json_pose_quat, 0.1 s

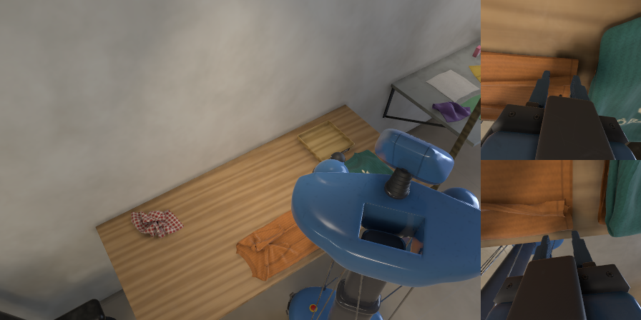R 409 38 887, 2 1 -100, 81 -59 1, 40. L 562 210 882, 0 2 -100, 69 -72 -1, 40. Base. Camera -871 209 2741, 60 22 -77, 31 -95 -3
{"right": {"position": [0.409, 0.038, 0.887], "rotation": [0.001, 0.891, 0.454, 0.012], "gripper": 0.040}, "left": {"position": [0.562, 0.210, 0.882], "rotation": [0.008, -0.929, -0.371, -0.004], "gripper": 0.040}, "base": [0.000, 0.000, 0.000]}

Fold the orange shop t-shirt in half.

{"right": {"position": [0.408, 0.044, 0.881], "rotation": [0.000, 0.897, 0.442, 0.008]}, "left": {"position": [0.564, 0.209, 0.878], "rotation": [0.004, -0.919, -0.395, -0.003]}}
